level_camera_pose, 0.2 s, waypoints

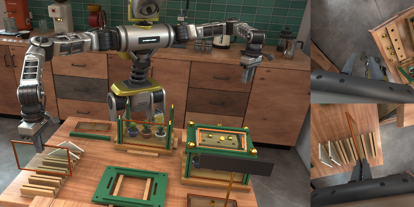R -378 568 725, 0 100 0, -14 0 -99, 4. L 474 455 1183, 0 100 0, -78 0 -63, 36. Base. Camera 735, 2 46 89, 100 -5 0
R406642431500600500486500401004 L618614546500600500422500437036 B500500500

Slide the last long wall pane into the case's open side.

R410631435500600500486500401000
